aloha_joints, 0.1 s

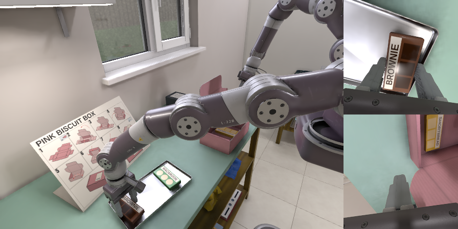R joints 28 37 25 93 47 24 -69, 471 -330 180, 25 20 -95, 1 98 21, 0. L joints 29 99 -7 35 0 54 -29, 540 458 28, -1 -1 -100, -2 100 -1, 56. Torso joints 829. Base. Camera 115 655 600, 59 -66 -47, -77 -63 -8
[0.514, 1.725, -0.114, 0.605, 0.003, 0.936, -0.500, 0.60, 0.488, 0.645, 0.442, 1.619, 0.821, 0.422, -1.208, 0.00, 0.829, 0.000, 0.000, 0.000]

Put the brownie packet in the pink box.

[0.510, 1.714, -0.107, 0.621, 0.002, 0.924, -0.496, 0.58, 0.488, 0.645, 0.442, 1.619, 0.821, 0.422, -1.207, 0.02, 0.829, 0.000, 0.000, 0.000]
